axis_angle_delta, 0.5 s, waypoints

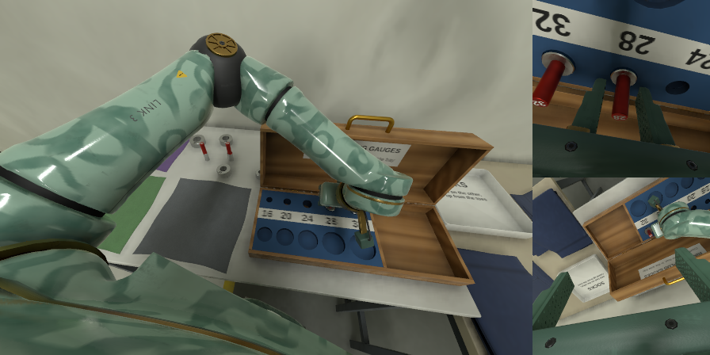R 295 -199 500, 12 1 -99, 0 100 1, 110. L 441 -39 66, 41 12 -90, -27 96 1, 34. Base. Head 23 52. Camera 147 29 478, 57 24 -78, 39 -92 0

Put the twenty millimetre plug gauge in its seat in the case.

right position: 0.0 0.0 0.0
left position: -1.2 0.2 5.1; rotation: -0.83 0.56 0.05 0.6; gripper: 4.1
head: -0.1 0.1
